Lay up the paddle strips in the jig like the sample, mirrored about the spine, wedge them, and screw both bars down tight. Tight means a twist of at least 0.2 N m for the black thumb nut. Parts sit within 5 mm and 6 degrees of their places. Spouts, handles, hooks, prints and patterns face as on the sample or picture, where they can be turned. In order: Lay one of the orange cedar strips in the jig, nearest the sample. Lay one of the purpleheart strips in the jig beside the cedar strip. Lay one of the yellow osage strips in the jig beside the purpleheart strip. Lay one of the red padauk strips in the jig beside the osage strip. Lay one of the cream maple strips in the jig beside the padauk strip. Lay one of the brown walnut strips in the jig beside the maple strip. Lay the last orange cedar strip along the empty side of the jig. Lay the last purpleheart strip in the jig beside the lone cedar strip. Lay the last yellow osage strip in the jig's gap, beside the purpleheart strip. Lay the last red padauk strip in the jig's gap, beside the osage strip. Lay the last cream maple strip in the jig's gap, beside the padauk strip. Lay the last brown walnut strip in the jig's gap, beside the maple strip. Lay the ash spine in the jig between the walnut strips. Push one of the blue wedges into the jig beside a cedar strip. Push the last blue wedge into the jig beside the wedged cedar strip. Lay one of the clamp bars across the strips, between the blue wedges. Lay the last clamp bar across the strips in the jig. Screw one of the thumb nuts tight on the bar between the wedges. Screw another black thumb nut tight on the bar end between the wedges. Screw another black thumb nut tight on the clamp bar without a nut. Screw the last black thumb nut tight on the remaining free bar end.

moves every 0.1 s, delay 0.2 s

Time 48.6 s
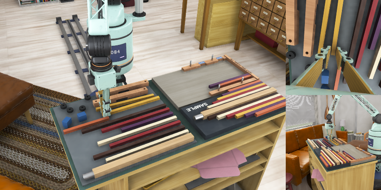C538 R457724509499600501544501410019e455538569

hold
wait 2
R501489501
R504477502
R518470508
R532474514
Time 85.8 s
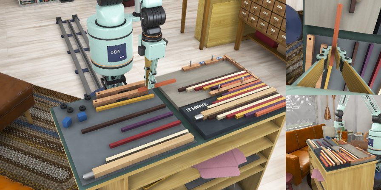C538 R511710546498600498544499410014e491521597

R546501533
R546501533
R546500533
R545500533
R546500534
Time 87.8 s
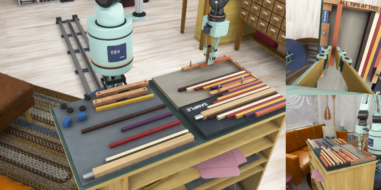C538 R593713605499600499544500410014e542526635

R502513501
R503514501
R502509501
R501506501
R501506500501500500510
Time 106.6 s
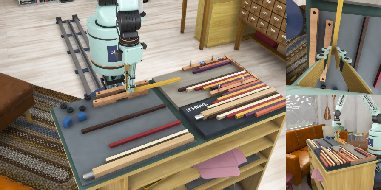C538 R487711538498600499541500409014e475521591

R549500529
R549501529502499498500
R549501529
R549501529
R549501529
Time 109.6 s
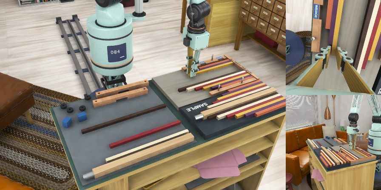C538 R566720585500600500544500410020e530527617

R496480495
R486479482
R476489467
R469496457
R467499455
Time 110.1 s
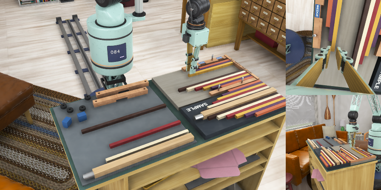C538 R563713582500600500544499410020e525523618

R466500455
R466500455
R466500454
R466501454
R466501454
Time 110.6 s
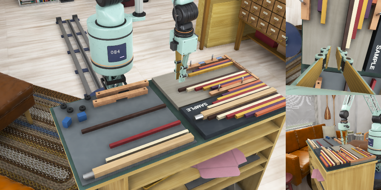C538 R546712559501600501544501410020e511524604

R466501455
R466500454
R466500454
R466500454
R466501455
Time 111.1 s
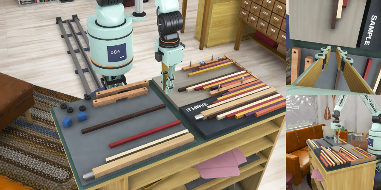C538 R528712535501600502544501410020e498528591

R466501455
R466501454
R466501454
R466501454
R467500455
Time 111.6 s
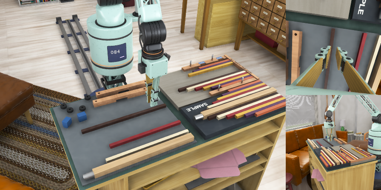C538 R509712511501600502544501410020e486534579

R467501455
R467501454
R466501454
R466500454
R466501455
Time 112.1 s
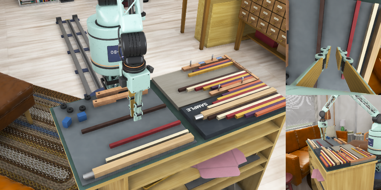C538 R491712487501600502544501410020e474543567

R468501456
R470503459
R479509471
R488513484
R497510494498500502500
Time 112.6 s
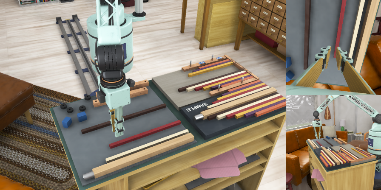C538 R473712464501600502544501410020e463556556

hold
R501501500
hold
hold
hold
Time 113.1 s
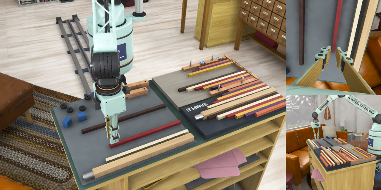C538 R470716460500600501544501410020e462560553

R501508500
R501517500499500499500
R500519500
R499513500500500500488
R500507500
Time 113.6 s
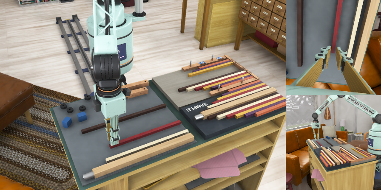C538 R470720460500600500544500410020e462561552

hold
hold
hold
hold
hold
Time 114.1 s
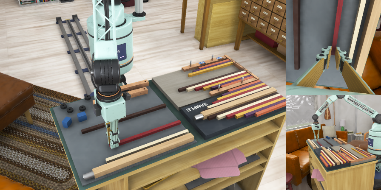C538 R470723460500600500544500410014e462564550

R501488501
R503475503
R511464515
R520466527
R527474537
R531486543
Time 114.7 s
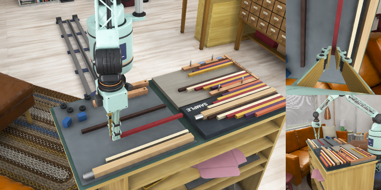C538 R473713464500600499544499410014e463557555

R533496545
R534499546
R534500547
R534500546
R534500546
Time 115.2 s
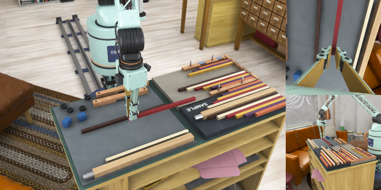C538 R491707487499600498544499410014e473541569

R534500546
R534500547
R534500546
R534500546
R534500546
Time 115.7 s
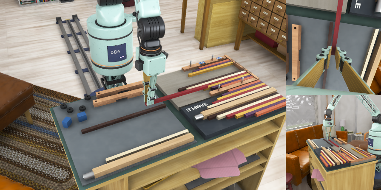C538 R509707512499600498544499410014e485531582

R534500546
R534500546
R535500546
R534500546
R534500546
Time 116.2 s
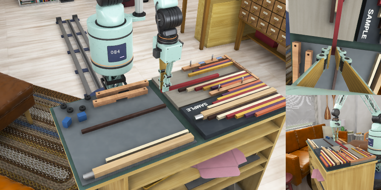C538 R528707536499600498544499410014e497525594

R534500546
R535501546
R535501546
R534501545
R531503541
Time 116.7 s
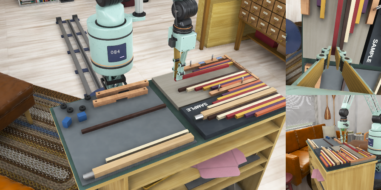C538 R546707561499600498544499410014e510521608

R522510529
R512516516
R504513505502500498500
hold
hold
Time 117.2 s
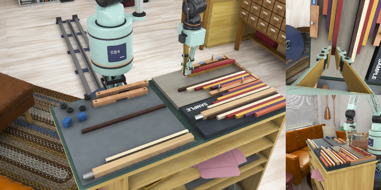C538 R558712576499600499544500410014e521522616

hold
R501508499
R503516499
R503518500
R502513501
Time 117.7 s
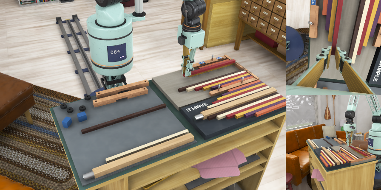C538 R558714576500600500544500410014e521523614

R500508503
R500504504500500500510
R499501504500500500506
hold
hold
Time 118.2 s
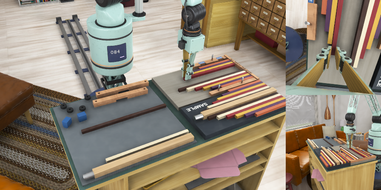C538 R559719577500600500544500410014e525527611

hold
hold
R499490499
R497480495
R488480482
R480488468
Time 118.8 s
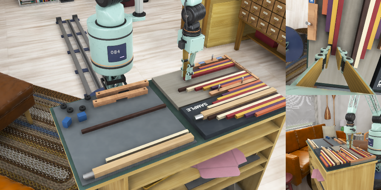C538 R559719577500600500544500410020e525526612

R474495457
R471498455
R470501454
R470501454
R471501454
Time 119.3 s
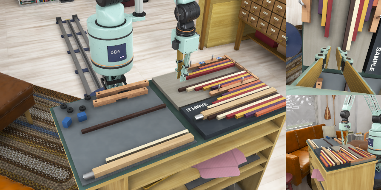C538 R548712561501600501544500410020e513524605

R470501454499500501500
R470501454
R470500453
R471500454
R470501454
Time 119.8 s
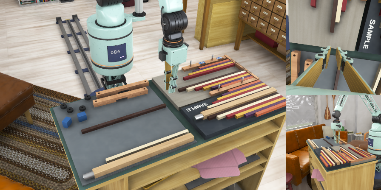C538 R532712536501600502544501410020e501529592

R470501454
R471501454
R471501454
R471501454
R470500454
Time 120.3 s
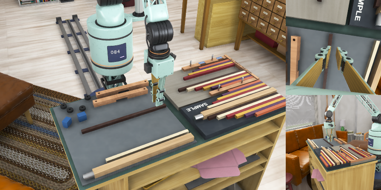C538 R516712512501600502544501410020e490535579

R471501454
R471501454
R471501454
R470500453
R470501453
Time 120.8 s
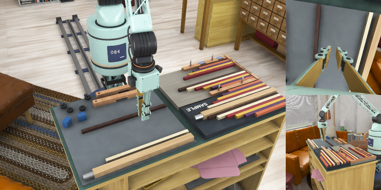C538 R500712488501600502544502410020e479544567

R471502454
R471501454
R471501454
R471501454
R472502455
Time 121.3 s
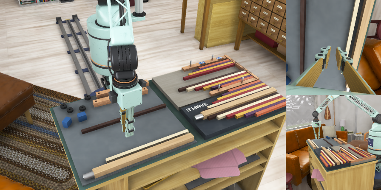C538 R483712463501600502544502410020e469557555

R474503458
R482509471
R491513484
R497510494
hold
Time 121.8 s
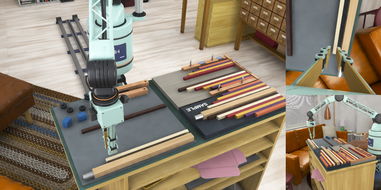C538 R469714442501600502544502410020e461574545

hold
R501500500
hold
hold
R500508501
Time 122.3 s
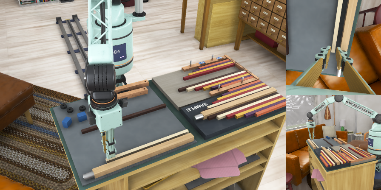C538 R468716441500600501544500410020e461575544

R499515501
R499517501
R499510500
R499506501
R499504503
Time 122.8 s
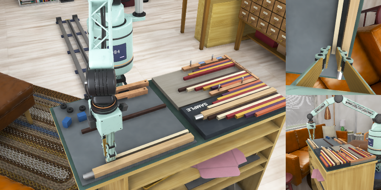C538 R468721441500600501544501410020e461577543

R499503503
R499501502500500500487
R499502501
R500501501
hold
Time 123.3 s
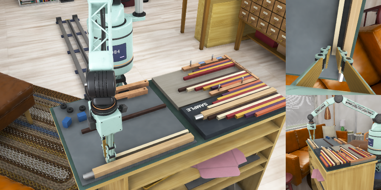C538 R468723442500600500544500410020e460577543

hold
hold
hold
R500489501
R502475503
R507461511
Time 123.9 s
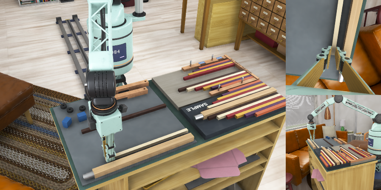C538 R468723442500600500544500410014e460577543

R514458521
R521465533
R527475541
R530487545
R531493547502500500500
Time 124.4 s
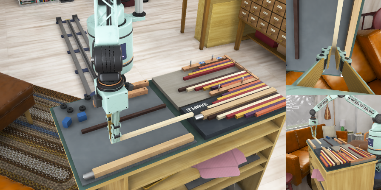C538 R475705453500600498544498410014e463560553

R531497548
R531499548
R530500547
R531500547
R531500548
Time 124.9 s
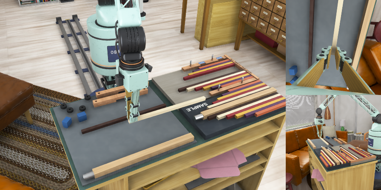C538 R491702478499600497544498410014e473543567

R531500548
R531500547
R531500547
R530501548
R531500548
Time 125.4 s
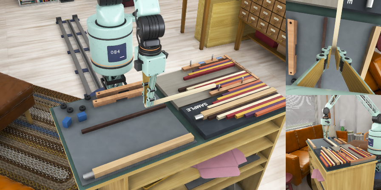C538 R508702503499600498544499410014e483532580

R531500547
R531500547
R531501547
R531500547
R531500548
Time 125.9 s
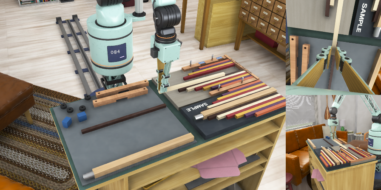C538 R525703529499600498544499410014e494524593

R531500547
R532500547
R531502547
R529510545
R526518540
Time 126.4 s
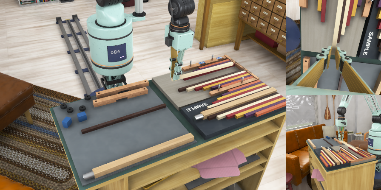C538 R541702554499600498544499410014e505519607

R518523526
R509523512
R502516503
hold
R500500499
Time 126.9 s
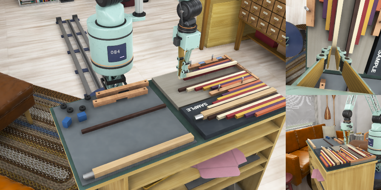C538 R551712569499600499544500410014e516522611

hold
hold
hold
R501507500
R501514500501500499500
R501515501
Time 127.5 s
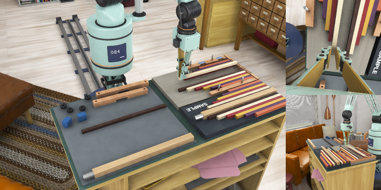C538 R551713568499600500544500410014e516523610

R500510502
R500507503
R500505503499500500510
R500502503500500500506
hold
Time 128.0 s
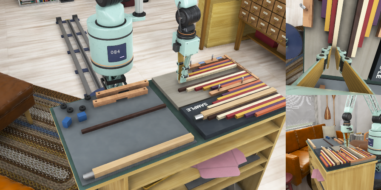C538 R551719569500600500544500410014e519527606

R500501500
hold
hold
R499491498
R495482495
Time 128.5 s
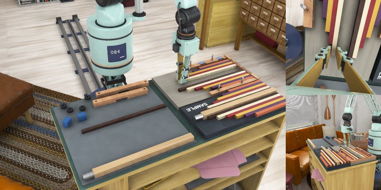C538 R551720570500600500544500410020e520527606

R482483486
R469493475
R461499468
R458499466
R456500465
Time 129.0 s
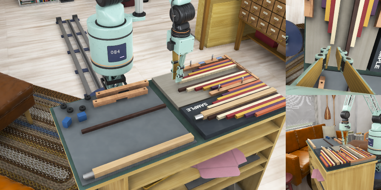C538 R542714562500600501544500410020e512524606

R456500465499500501500
R456500465
R456500465
R456501464
R456501465
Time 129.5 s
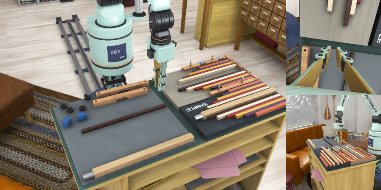C538 R519713544502600501544500410020e496524594

R457500465
R456500465
R456501465
R456501465
R457500465
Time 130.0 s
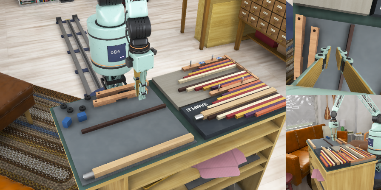C538 R495713526502600501544501410020e480527584

R457500465
R456501465
R456501465
R457501465
R457501465
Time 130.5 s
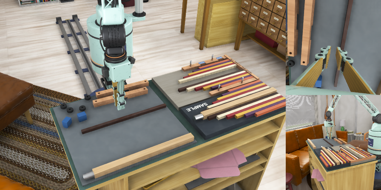C538 R472713507501600502544501410020e464533576

R457500465
R457501465
R458501465
R461502468
R471505477
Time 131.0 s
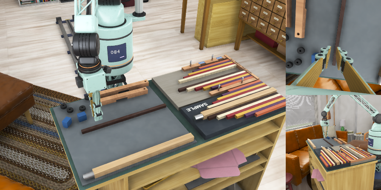C538 R448713489501600502544501410020e450540567

R484509487
R494508494
hold
hold
hold
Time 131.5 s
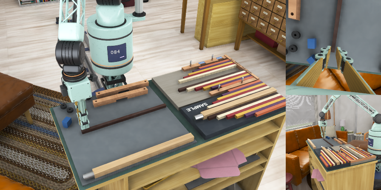C538 R437716480501600501544501410020e442547562

R501509501499500501500
R501517501
R500519501
R499514501499500500488
R500507500499500500500
